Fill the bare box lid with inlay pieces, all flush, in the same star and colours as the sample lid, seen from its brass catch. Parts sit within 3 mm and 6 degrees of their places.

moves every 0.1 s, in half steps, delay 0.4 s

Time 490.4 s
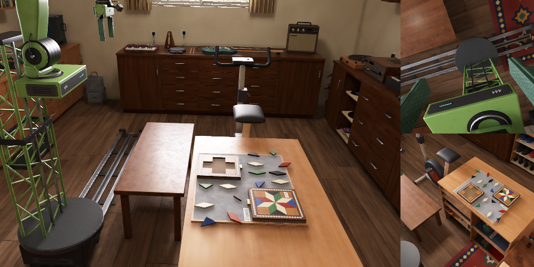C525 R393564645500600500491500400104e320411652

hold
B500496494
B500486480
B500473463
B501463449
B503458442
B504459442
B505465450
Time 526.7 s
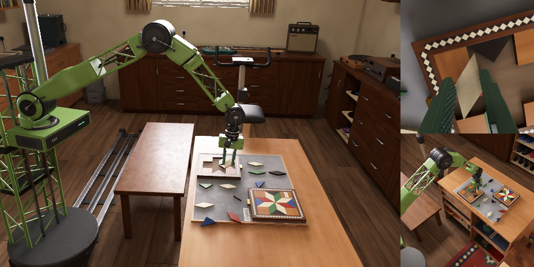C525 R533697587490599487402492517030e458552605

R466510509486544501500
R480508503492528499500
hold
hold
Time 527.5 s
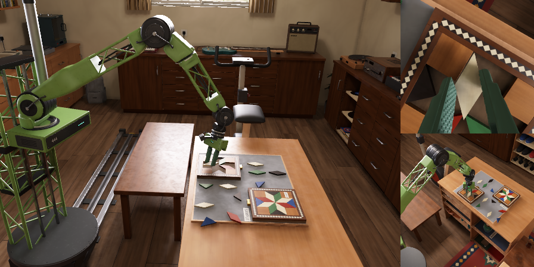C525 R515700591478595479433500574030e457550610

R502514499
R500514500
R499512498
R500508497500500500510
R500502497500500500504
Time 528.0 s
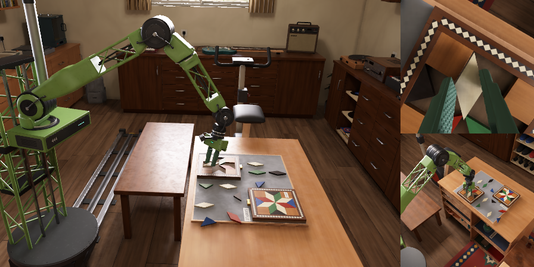C525 R515702591478595479432500573030e458551610

R500500500
hold
hold
hold
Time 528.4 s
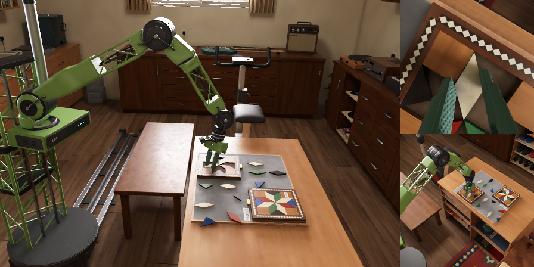C525 R515704591478595479432500573034e459552610

R500488500
R503478498
R520474490503498498500
R542480480506496495510
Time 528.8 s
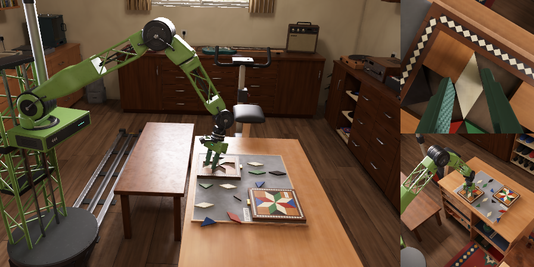C525 R515704591478595479432500573034e459552610

R564486468508494494500
R579488461509492493500
R585494459511490491500
R584496458511490491500
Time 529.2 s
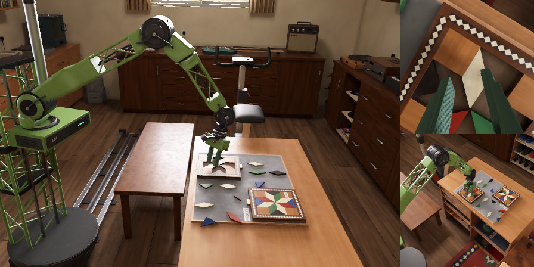C525 R520699589480596481431500572037e458550608

R584500458510492490500
R586502458510492490500
R586504458510492490500
R585508459510492490500
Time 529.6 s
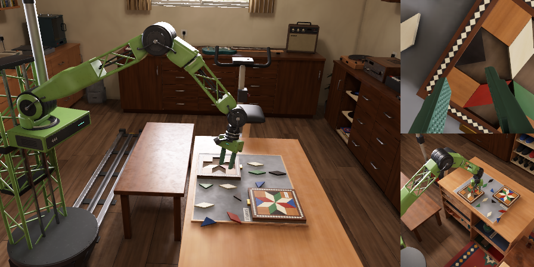C525 R538697580486598488426498567044e461558600

R577512463510492490500
R568514467508492491500
R553516477507492492500
R536514485504494492500
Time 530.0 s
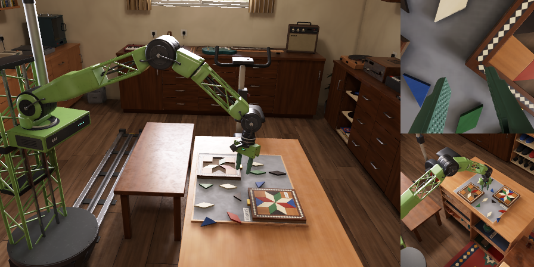C525 R557698571494600495422498563044e466572592

R518508491
hold
hold
hold
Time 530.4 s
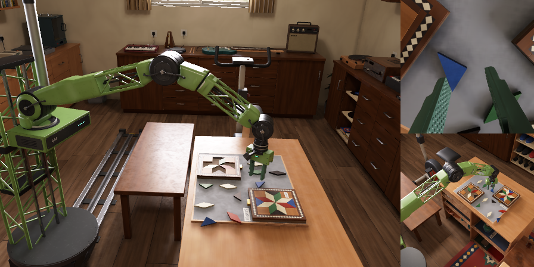C525 R569701565499600500419500558044e469584587

R499514493
R500528487
R500530490
R500520497
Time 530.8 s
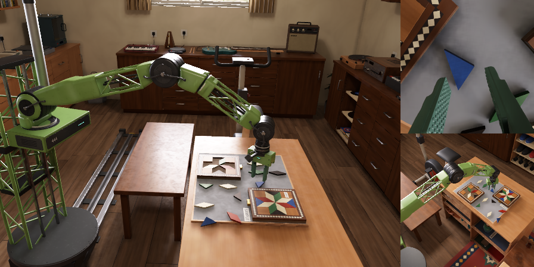C525 R570701565500600500418500558044e469585587

R500510500500502500500
hold
hold
R500500500500500500482
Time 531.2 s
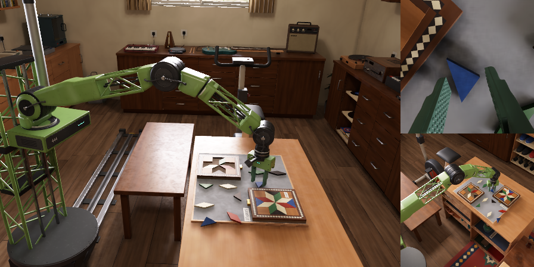C525 R570706563500600500418500558044e470589585

hold
hold
hold
hold
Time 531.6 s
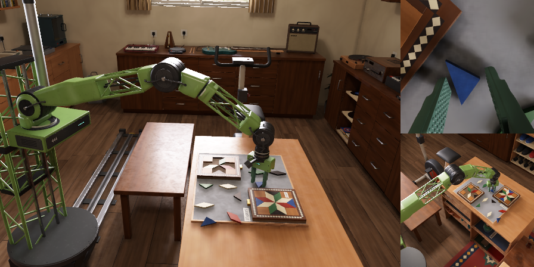C525 R570707563500600500419500559043e470589585

hold
R500496500500500500495
R500476500
R496458505500498500500
R485458519500492500500
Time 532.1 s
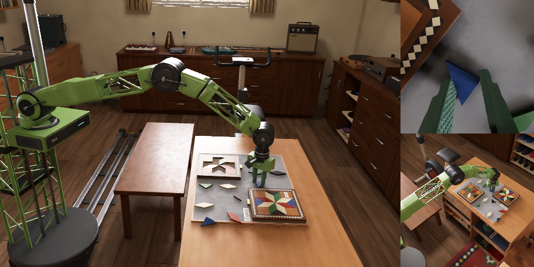C525 R570707563500600500419500559030e470589585

R471472535500484500500
R460480549500478500500
R450484559501472502500
R448490566501470502500
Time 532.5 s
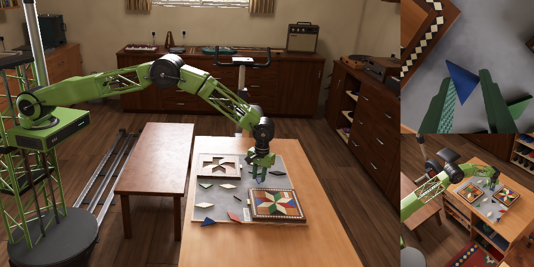C525 R568700565500600500417500556030e469583587

R448496566500470500500
R448500563500470500500
R448504563501470502500
R455510556501472502500
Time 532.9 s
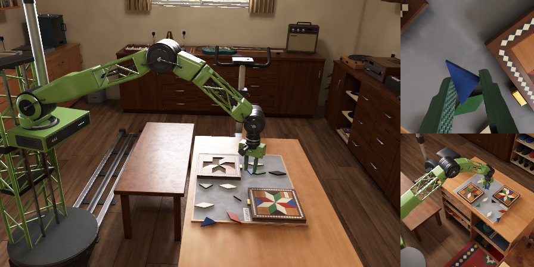C525 R558697577500600500408500539030e464568594

R460514546500474500500
R471514535500480500500
R482512522501484502500
R492510509
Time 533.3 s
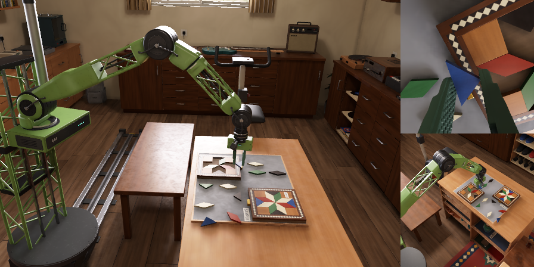C525 R547698591500600500401500517030e461558602

R497504502
hold
hold
R500506500
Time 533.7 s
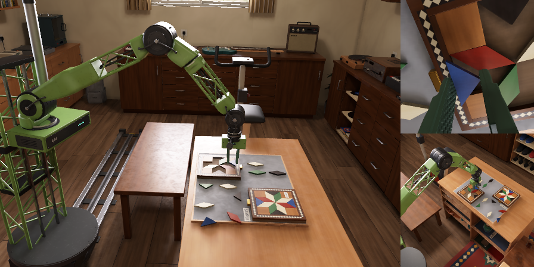C525 R542701596500600500400500505030e460556605

R498512501
R498514501
R500510500
R502506499
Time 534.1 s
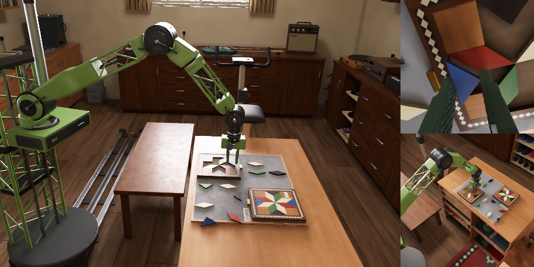C525 R542701596500600500400500505030e460556605

R503506498500500500510
R502504499500500500504
hold
hold
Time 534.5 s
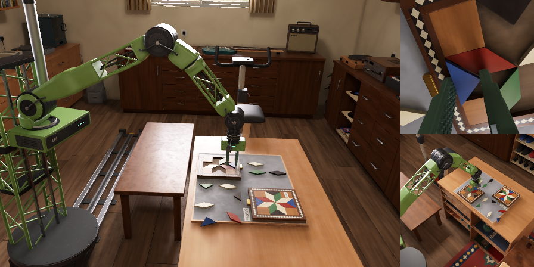C525 R542703596500600500400500505030e461558605

hold
hold
R500488497
R499478493
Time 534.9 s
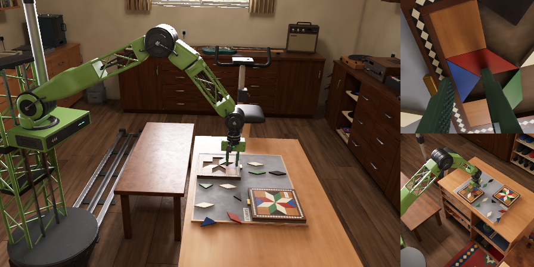C525 R542704596500600500400500505034e461558605

R498478471500496500500
R495486445500492500510
R493488419500490500500
R493488407500488500500
R493492399500486500500
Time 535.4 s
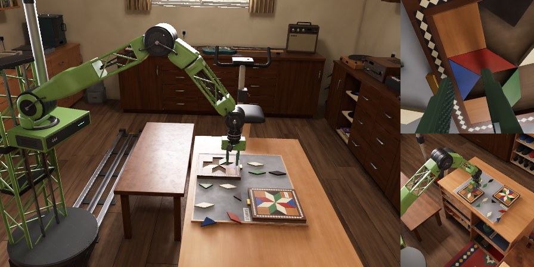C525 R542701595500600500400500504034e460556603

R491496398500486500500
R491496398500488500500
R491498398497488500500
R491500398497486500500
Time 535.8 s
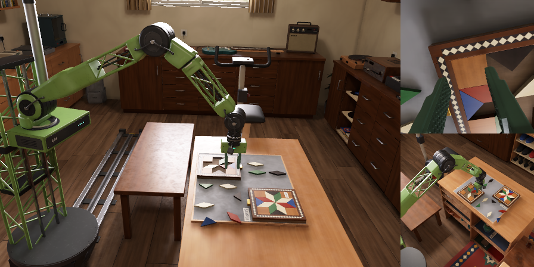C525 R541698576500600500400500496044e458556591

R491500398500486500500
R491502398500488500500
R494502398500488500500
R493504399500488500500
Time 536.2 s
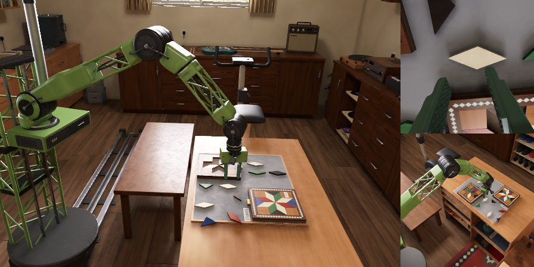C525 R539697553500600500401500485044e455558577

R493508399500488500500
R492508408499488498500
R492510418499488498500
R495512438500490500500
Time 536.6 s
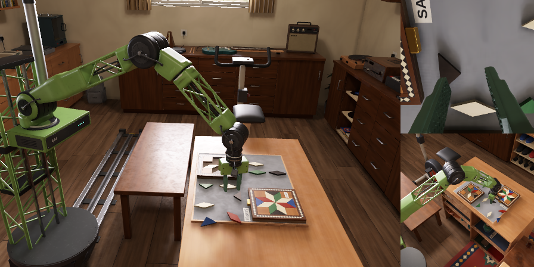C525 R537698531500600500403500476044e453563562

R498512456500492500500
R500506477
hold
hold
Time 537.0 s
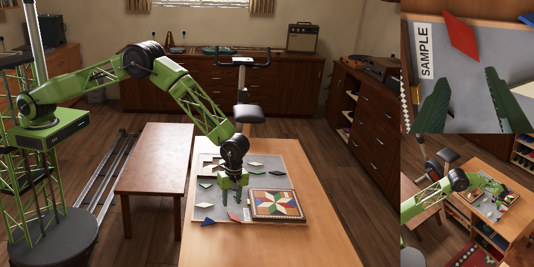C525 R535700511500600500406500467044e451570551

hold
R505502494498506501500
R511502489498512501500
R511506489500512500500
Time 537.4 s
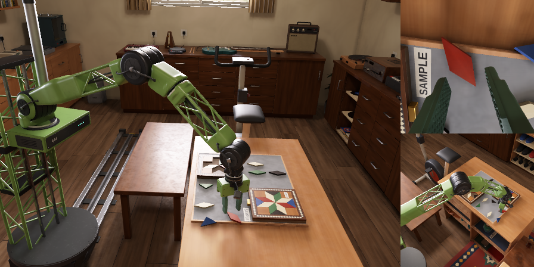C525 R535701507500600500407500464044e451571549

R508506491500510500500
R506514495
R503522498
R500522500
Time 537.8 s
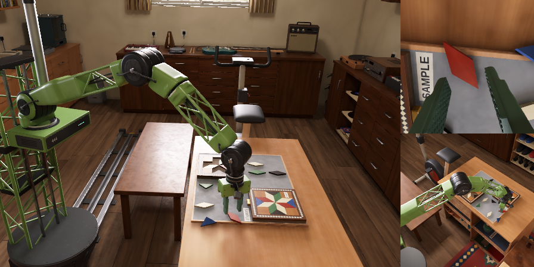C525 R537702505500600500405500470044e452574549

R500518500
R500512500
hold
hold
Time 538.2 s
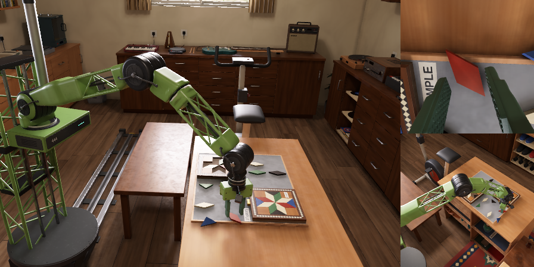C525 R538705504500600500404500473044e453577548

R500500500500500500483
hold
hold
hold
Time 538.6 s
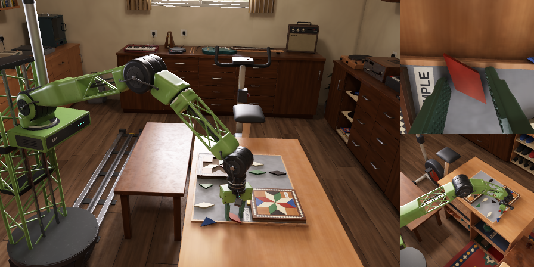C525 R538707504500600500404500473044e453578548

R500500500500500500494
hold
R501488502
R500466503
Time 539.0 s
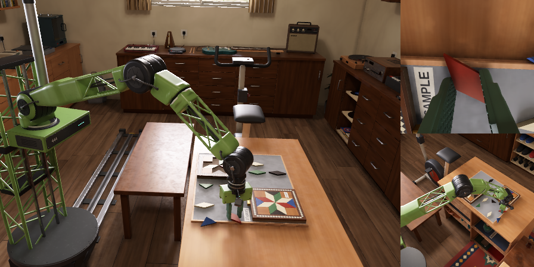C525 R538707504500600500404500473030e453579548

R496458518
R490470543500496500500
R486482569500490500500
R482484588500488500500
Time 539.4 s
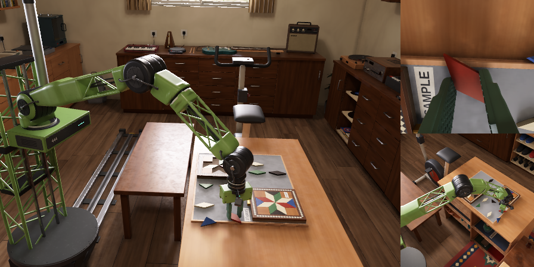C525 R538705504500600500404500473030e452576548

R479486597500488500500
R479492600501488502500
R479492600501486502500
R479496600501486502500
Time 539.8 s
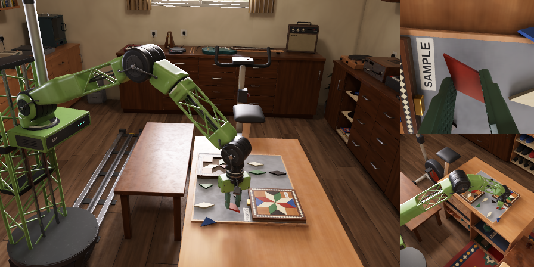C525 R535699516500600500405500468030e451565557

R479496597500486500500
R479498597500486500500
R479500600501488502500
R479502600501488502500
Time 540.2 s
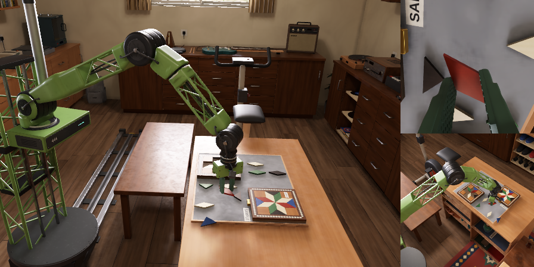C525 R531697538500600499409500459030e451554570

R481502599500486500500
R478502598502486499500
R478506598503486500500
R481506599501486502500
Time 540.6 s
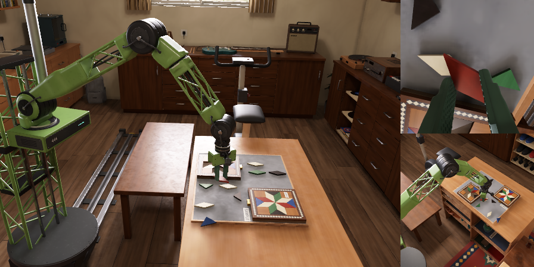C525 R526697560500600499414500450030e451547583

R481506593500488500500
R483510582500488500500
R486512564500490500500
R492512545501492502500
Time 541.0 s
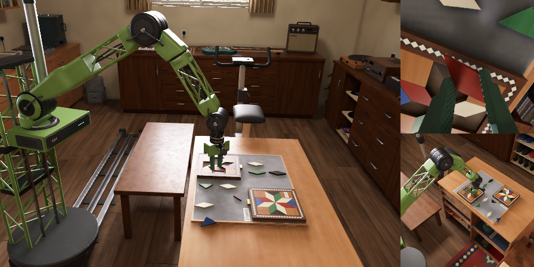C525 R521698582500600500420500440030e451543597

R492508526501494502500
hold
R500500503
hold
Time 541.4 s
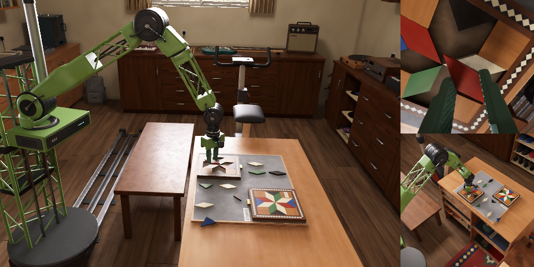C525 R518700599500600500425500434030e452542607

hold
R500506500
R500512500
R502512499
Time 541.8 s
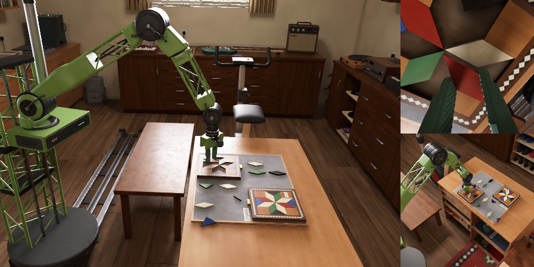C525 R517701601500600500426500433030e452542607

R500510500
R500508500
R501506502500502500510
R500502500500502500504
hold
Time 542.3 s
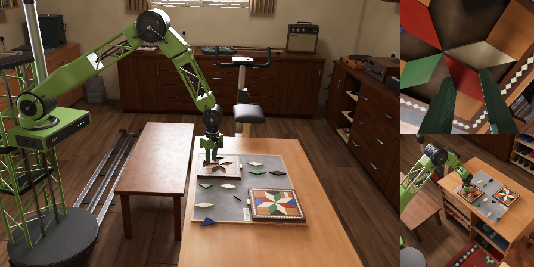C525 R517703601500600500426500433030e453544607

hold
hold
hold
hold
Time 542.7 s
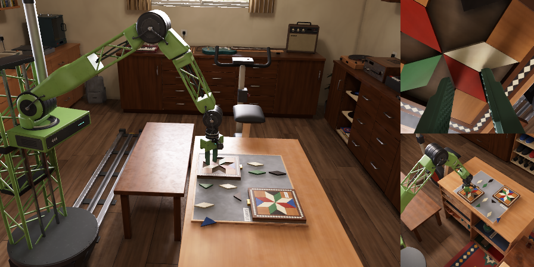C525 R517704601500600500426500433035e454544607

hold
R500490500
R499478493500498500500
R496476472500494500500
R494484447500490500510
R489490420500484500500
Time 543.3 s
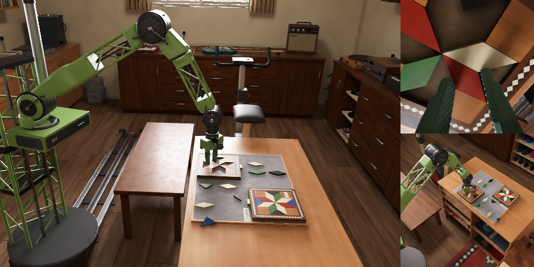C525 R517703601500600500426500433034e453544607

R488488403500480500500
R487490396500480500500
R487496396500480500500
R486498397500480500500
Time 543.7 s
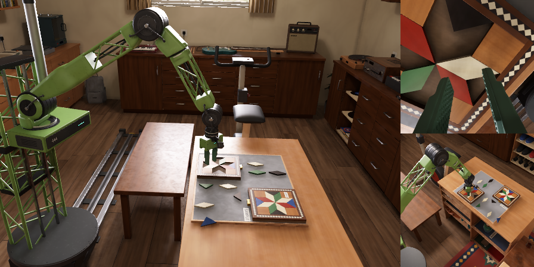C525 R516699590500600500431500427044e451541600

R486500397500480500500
R486500397499480498500
R487502396499480498500
R487504396498480501500
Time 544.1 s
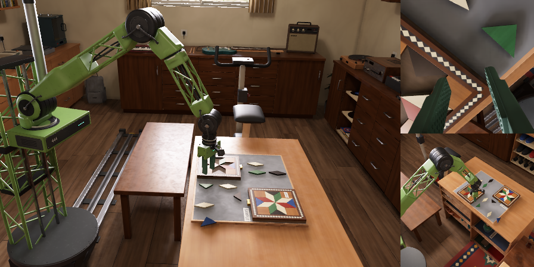C525 R513698567500600500444500417044e447541584

R487508399498480501500
R489508407500480500500
R489508417500482500500
R492512435500486500500
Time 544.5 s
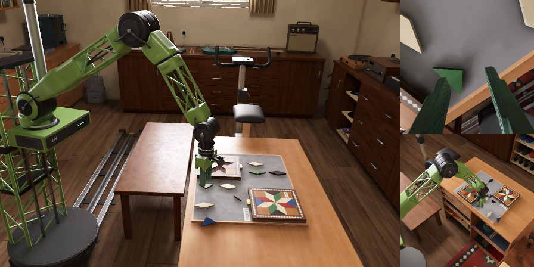C525 R510698543500600500457500410044e444543569

R494512457500490500500
R498506478499494498500
hold
hold
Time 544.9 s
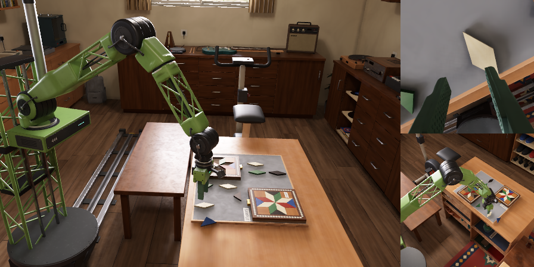C525 R508700525500600501470500405044e442548557

hold
R508514497500502500500
R515528493500504500500
R511530494
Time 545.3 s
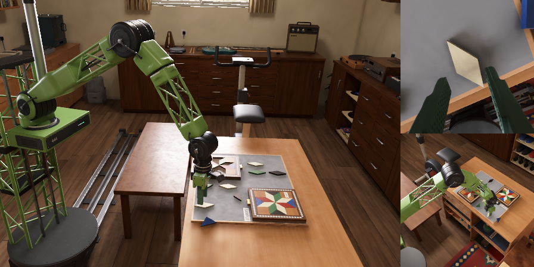C525 R507701522500600500473500404044e441549555

R503520498
R500510500
R500506500500500500482
hold
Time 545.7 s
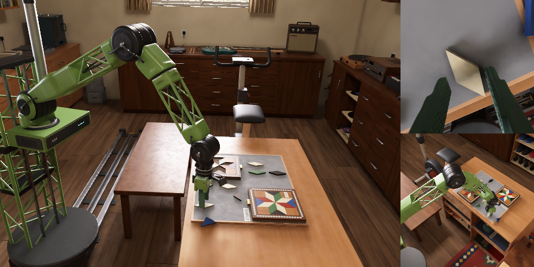C525 R509706521500600500471500404044e443553554

hold
hold
hold
hold
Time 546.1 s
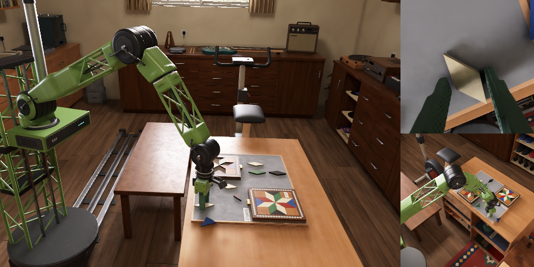C525 R509707521500600500471500404032e444554554

R501496502500500500495
R501478502
R502460506500502500500
R509460531500514500500
R518474559500530500500
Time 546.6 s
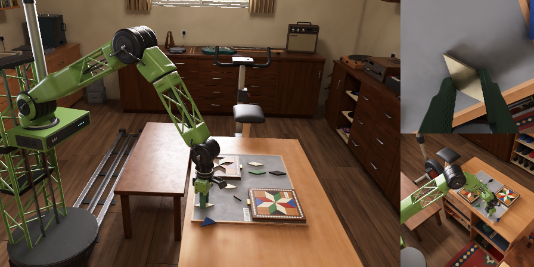C525 R509707521500600500471500404030e444554554

R528482582498544501500
R531484595500552500500
R533490604501556502500
R531496602501556502500
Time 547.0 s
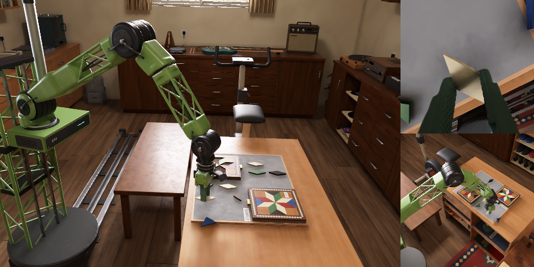C525 R512699528500600500460500408030e443548560

R533500601500556500500
R533500601502558499500
R534504603502558499500
R532508599500556500500
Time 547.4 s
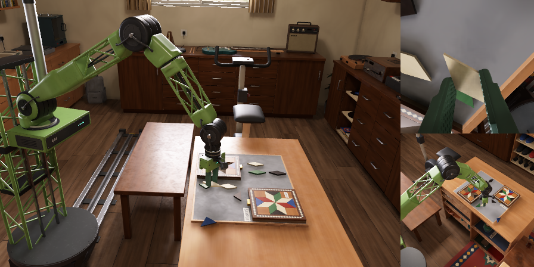C525 R519697550499600500426499433030e448546575

R528510592500554500500
R525512577500550500500
R517512555500542500500
R513512536502532499500
